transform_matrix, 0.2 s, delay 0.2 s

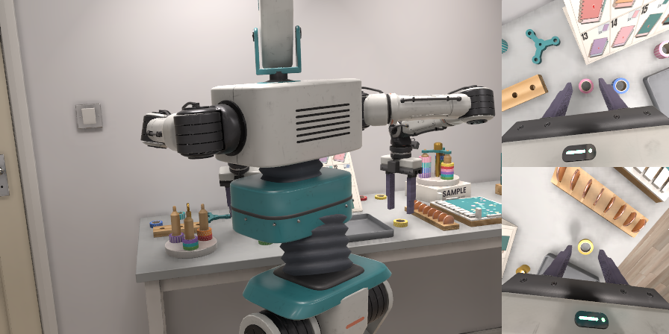R 119 -556 60, 0 1 -100, -100 10 0, 66. L 466 -183 63, 25 -24 -94, -68 -73 0, 66. Base. Camera -773 776 509, 76 -62 -19, -63 -77 -5
right matrix: -0.098 -0.995 0.000 0.119 -0.995 0.098 0.005 -0.556 -0.005 0.001 -1.000 0.060; gripper: 0.066
left matrix: 0.686 -0.683 0.250 0.466 -0.641 -0.731 -0.237 -0.183 0.344 0.002 -0.939 0.063; gripper: 0.066
base: 0.000 0.000 0.000

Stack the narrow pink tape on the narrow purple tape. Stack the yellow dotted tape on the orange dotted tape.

right matrix: -0.098 -0.995 -0.001 0.119 -0.995 0.098 0.004 -0.556 -0.004 0.001 -1.000 0.038
left matrix: 0.686 -0.683 0.250 0.465 -0.641 -0.730 -0.236 -0.182 0.344 0.002 -0.939 0.041
